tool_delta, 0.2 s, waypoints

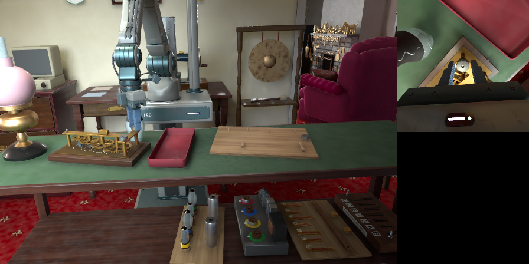R -219 302 935, 0 100 1, 58 1 -82, 34. Base. Camera 398, -1 33 94, 100 3 0

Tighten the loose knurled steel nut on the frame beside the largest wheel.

R500500500500500497467
